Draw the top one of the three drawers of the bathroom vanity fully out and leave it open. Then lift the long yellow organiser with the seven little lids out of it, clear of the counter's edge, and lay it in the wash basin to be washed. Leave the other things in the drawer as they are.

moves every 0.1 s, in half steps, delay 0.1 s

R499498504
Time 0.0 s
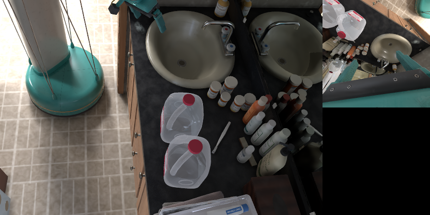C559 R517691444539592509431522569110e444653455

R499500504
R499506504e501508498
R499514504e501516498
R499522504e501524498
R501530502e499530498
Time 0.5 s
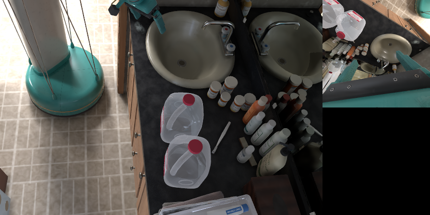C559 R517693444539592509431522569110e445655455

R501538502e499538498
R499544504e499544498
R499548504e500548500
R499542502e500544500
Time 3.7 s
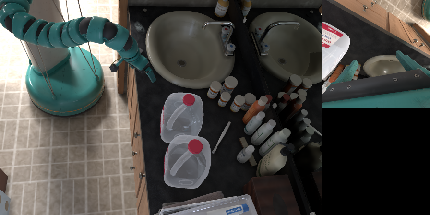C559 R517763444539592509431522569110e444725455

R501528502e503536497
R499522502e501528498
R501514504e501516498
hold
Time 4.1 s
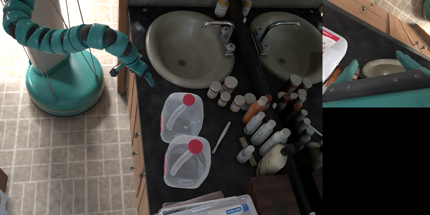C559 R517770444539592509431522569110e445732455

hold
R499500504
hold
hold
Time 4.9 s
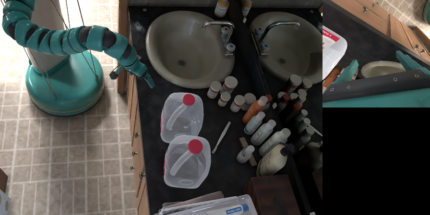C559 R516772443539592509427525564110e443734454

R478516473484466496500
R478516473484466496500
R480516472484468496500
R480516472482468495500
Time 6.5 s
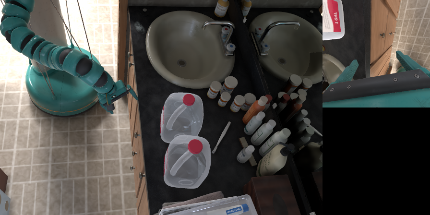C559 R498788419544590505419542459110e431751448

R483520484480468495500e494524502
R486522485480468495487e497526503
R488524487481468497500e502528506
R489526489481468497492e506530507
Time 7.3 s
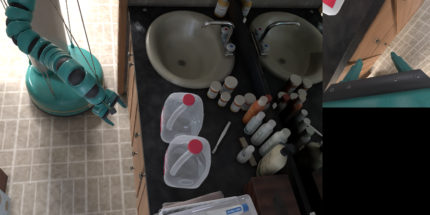C559 R493800413547588501452526416081e432763453

R506542498472474503500e542542540
R510544497472476503492e544550540
R513544501471476501500e540552539
R513544501469476502495e532550543
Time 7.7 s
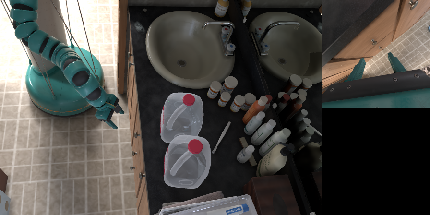C559 R495809412547588493470509405065e441772461

R516546504470476504500
R518544504469476502500
R518546505469476502500
R518546505469478502500
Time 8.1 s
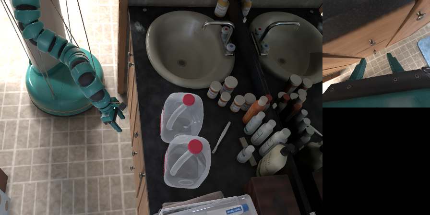C559 R498819412548586483489487401060e446782470

R519544507468478503500
R519542507469480502500
R516532506475484500500
R511522503481488499500
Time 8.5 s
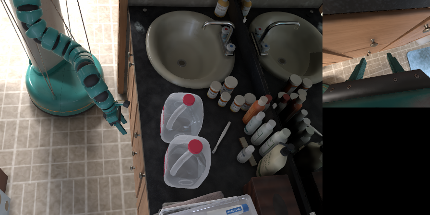C559 R502829413549583473506466406060e449792479

R505512505489494499500
hold
R501496502498500501500
hold
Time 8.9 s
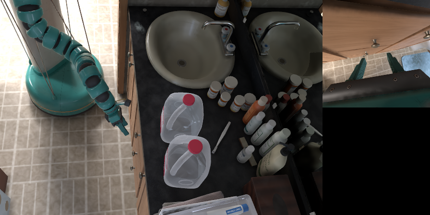C559 R503832414551580469511458410060e449796483

R504500501500500500495
R520516497
R537530490501502502490
R548538485
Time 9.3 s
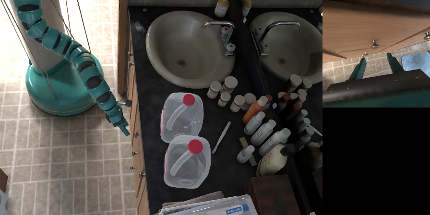C559 R505834413551580468511458410056e449797482

R550538485498500501500
R537530490
R520520497
R510506497
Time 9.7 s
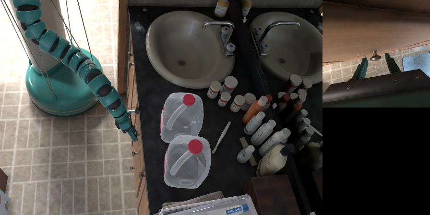C559 R515842410549581468511458410050e450797474

R504500501500502500497
R502498501500502500497
hold
hold
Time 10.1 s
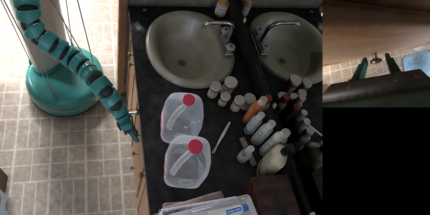C559 R516843409549581468510458410050e450798473

R499496502500498500460
R499498502500498500460
R499498502500500500470
hold
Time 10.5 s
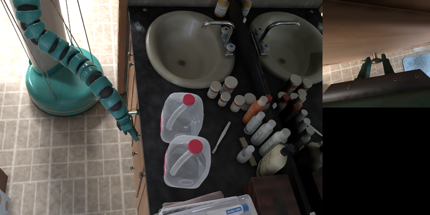C559 R516843409550581468511458410030e450798473

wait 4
R490498501
R477498498
R460498496
R447498496
R430498492
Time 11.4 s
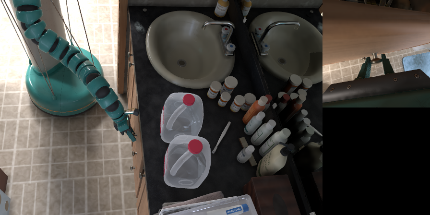C559 R511843409550581468511458410030e448799475

R416498489
R408498490
R406500488e465510501
R408500488
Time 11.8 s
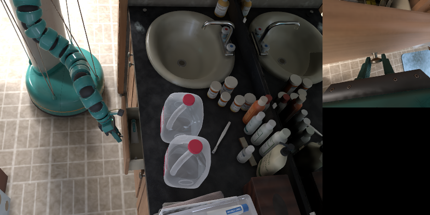C559 R493843406550580468511458410030e442803478

R406500488
R406500488501502502500
R404500489
R402502489
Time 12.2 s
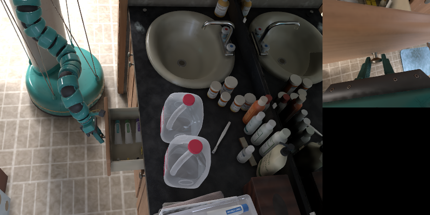C559 R470843404550580468511457410030e431807477

R404502489
R404502489
R401502487e451504478
R402502489
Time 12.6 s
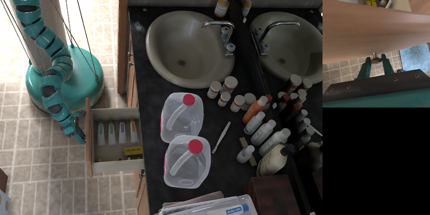C559 R452843402550580468511457410030e423809475

R404502489
R412502490
R423502492
R438502494
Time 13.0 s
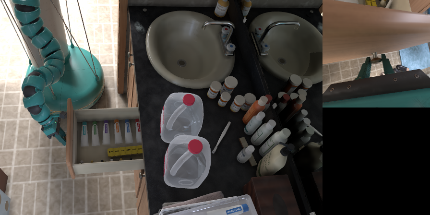C559 R433843399550580468511457410030e411809471

R453502496
R468502496
R477502498
hold
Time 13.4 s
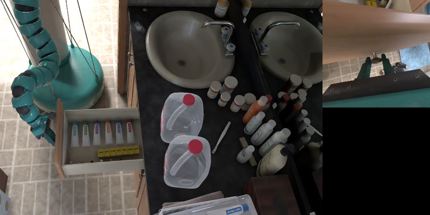C559 R423843398550580468511457410030e405810468

hold
hold
R501498502500500500500
hold
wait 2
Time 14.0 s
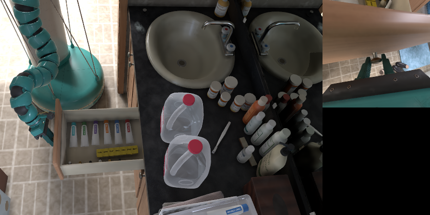C559 R422843398550580468511457410030e404810468

hold
hold
hold
hold
R501498502500500500530
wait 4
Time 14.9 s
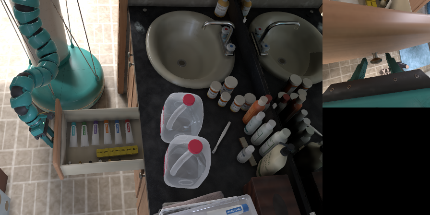C559 R422843398550580468511457410060e404810468

hold
R494494502e501494498
R475484500498502501500e518468497
R455472495494502500500e521444492
R454446481494500500500e508426475
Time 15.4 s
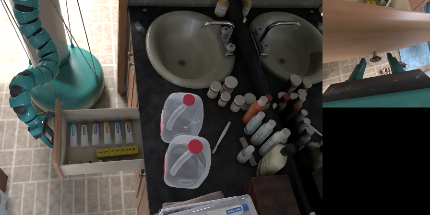C559 R420842398550580467511457410060e406807468

R462424465494500500500e496414462
R479412452e485418452
R496412447
R505410443
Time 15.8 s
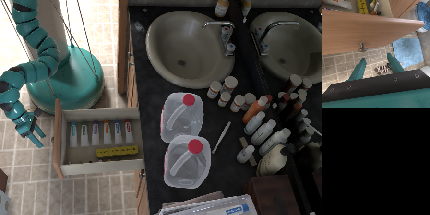C559 R412828391550578464510453412060e406790460

R509412442
R525414448e467460455
R545422459e478468456
R572440476504500499500e503476464
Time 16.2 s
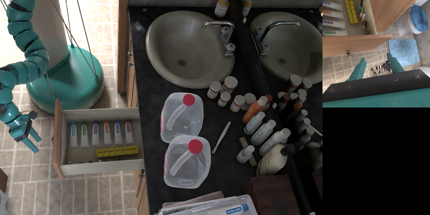C559 R415809378550579464511453412060e399779449

R592462496510500497500e520480474
R603480514512500497500e538486488
R603490522510500497500e549494497
R605500528510498497500
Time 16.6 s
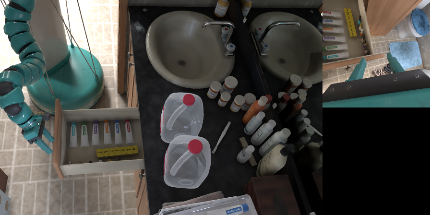C559 R432800375550581469511459410060e402773444

R605502530510498497500
R603500530510500497500
R603498528510500497500
R603506528510498497500
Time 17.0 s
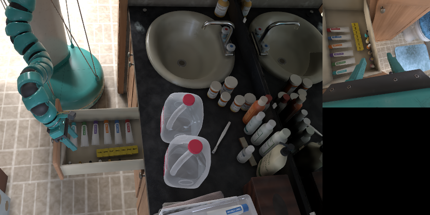C559 R455801381551583476511466407060e413771445

R597516528512498499500
R589536530514500498500
R575556534514498498500
R557574534514498498500
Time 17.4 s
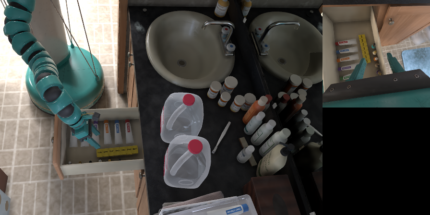C559 R476806386551584485512475404060e419769442

R537590531516498500500
R526596526516498500500
R520598528516496500500
R512580522513498501500
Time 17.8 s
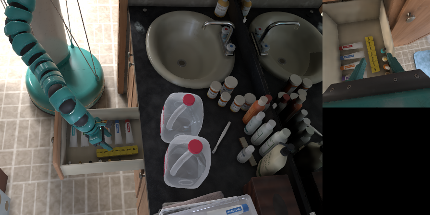C559 R487824392551586496514487402060e422776440

R509556516508498500500
R505530509504500499500
hold
hold
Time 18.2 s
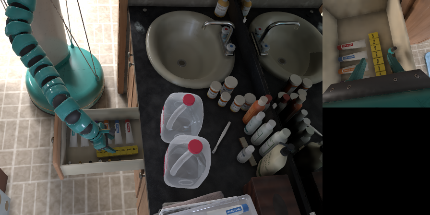C559 R489838396551586503516494401060e422780438

R497498503500500500500
R499498502
hold
R507512502500500500496
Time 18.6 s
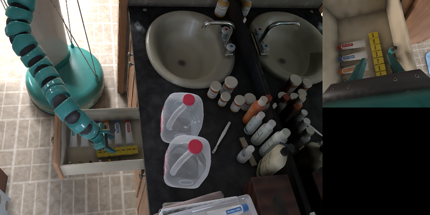C559 R489838396552586503515495401060e422780438

R522540506
R536564509
R542576509
R537566507
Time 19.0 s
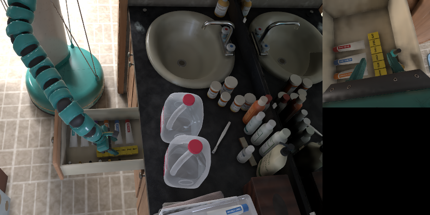C559 R493846396552586504516495401060e425781436

R526544505
R514528507498502501500
R507512502
hold
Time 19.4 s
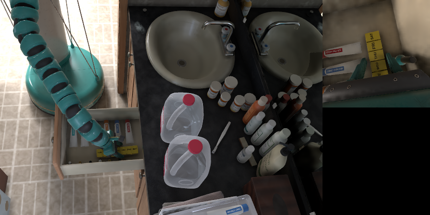C559 R499857397552586504515495401056e431784435

hold
R499500502500500500460
R499500504500500500460
R501498504500500500460
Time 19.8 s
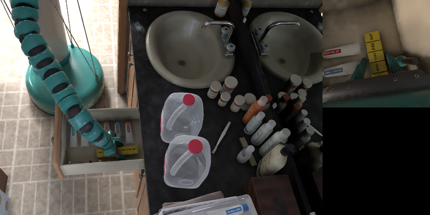C559 R499858397552586503515495401056e432784435

hold
R499496502
R499498502498500501460
R499498502498500501490
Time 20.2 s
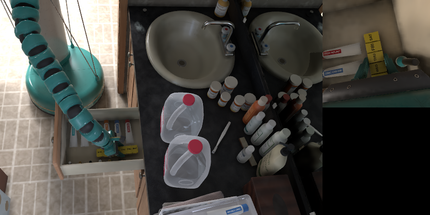C559 R500858397552586504515495401042e432784435

R499498502500500500490
R499498502500500500490
hold
hold
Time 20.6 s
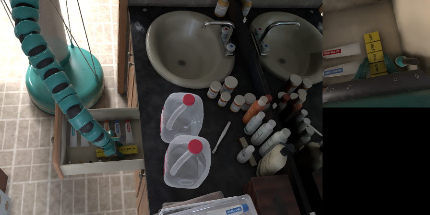C559 R500858397552586503515495401042e432784435

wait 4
R499496504
hold
hold
R497474505
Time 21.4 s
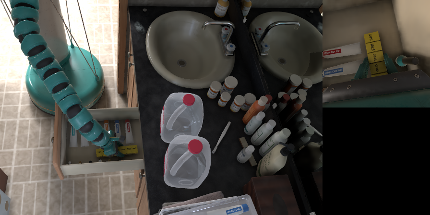C559 R499858397552586503515495401042e431784435

R491450506e481474499
R483424505e468454498
R476408511e463452502
R473414514498502501500e468480521
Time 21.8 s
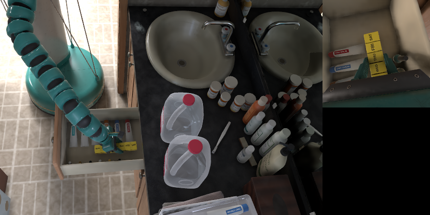C559 R497846398552586502515494401042e427779436

R471432514496504499500e479512539
R471444514496506499500e483510546
R476448513494506500500e495502545
R483452515494504500500e518510551
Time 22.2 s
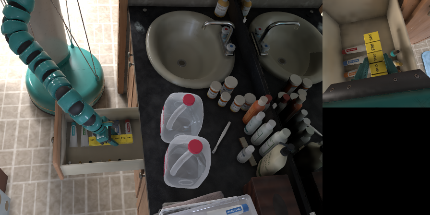C559 R491831400552585497511490401042e422777444

R488460516494504502500e540518556
R488468516494506502500e547516552
R488468518494506502500e542506547
R488462518494504502500e540498541
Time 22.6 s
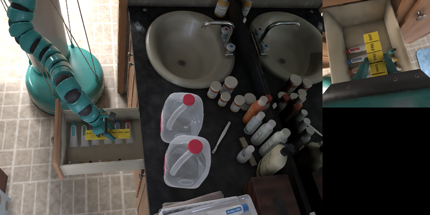C559 R488823403552585491507485401042e429779455

R491452521492506502500e547492545
R494440524490510503500e552482554
R496430530488510503500e553474560
R497416534486512502500
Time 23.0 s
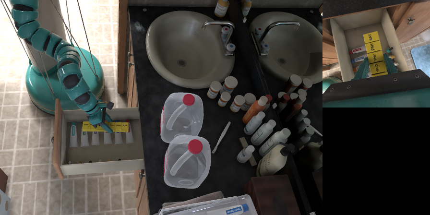C559 R486811407551584482501479402042e438777466

R496404540484512502500
R502402547484512502500
R510406551486514502500
R525420562490516501500
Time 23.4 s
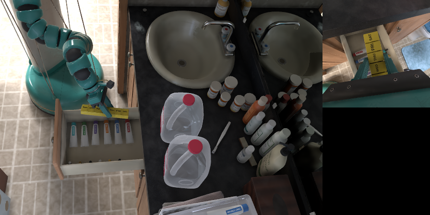C559 R485791415549581468492468406042e450767481

R543434573494516500500
R561456579501516496500
R572478584507516494500
R579492584509516494500
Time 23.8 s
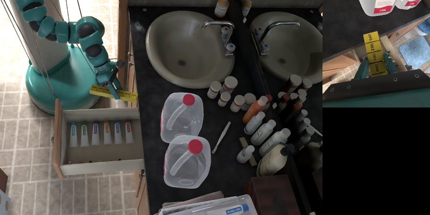C559 R495780430547579461479467408042e462760498

R579496584509514494500e533508561
R578496583508514492500e530512556
R578496583508514492500e529514552
R578498583508514492500e522508552
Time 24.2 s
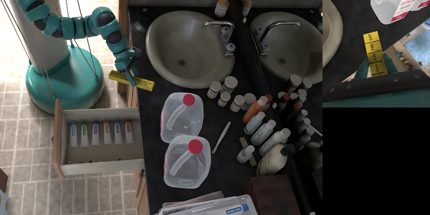C559 R513780447546580461467475409042e469761512

R578498581509512494500
R576498583508512492500
R576498581510514491500
R578500583510514491500
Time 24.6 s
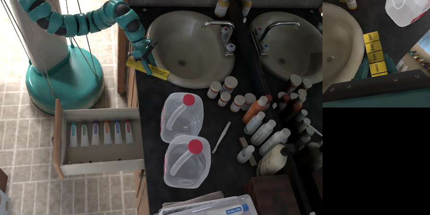C559 R530779464546580461456482412042e474762523

R576498581510512491500
R576498583510512491500
R576498583508512492500
R578502581510514491500
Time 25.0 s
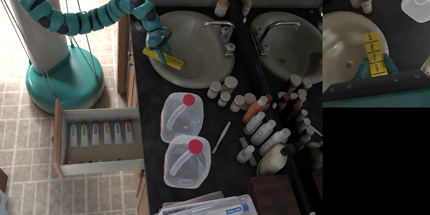C559 R547779481546580462446491416042e479761528

R578508581514516490500e524484498
R575518579511512493500
R570534576508504500500
R562552570508498506500
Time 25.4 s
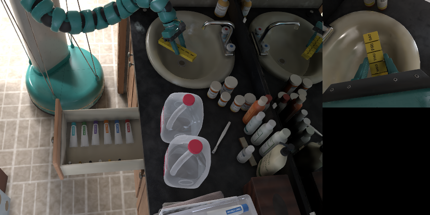C559 R564783498545581462437499422042e486757529

R554570562508498508500
R540584549508498506500
R528594536505498503500
R516590521502498501500
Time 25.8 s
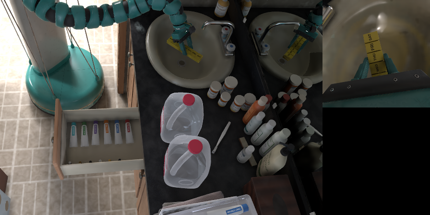C559 R575800510540585467437499422042e494755529

R505580511502498499500
R501562502
R500544500
R498522501
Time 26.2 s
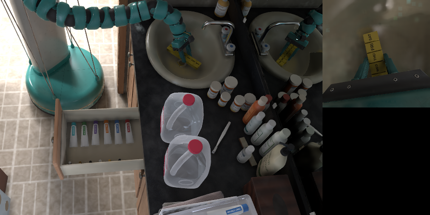C559 R577816511540586468438500422042e495764530

R496508501
hold
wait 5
R498498499
hold
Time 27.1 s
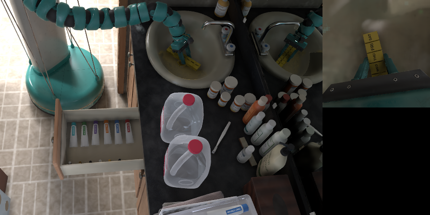C559 R576818511540586468438500422042e495766530

hold
hold
R499500502
R499506502
R498508501
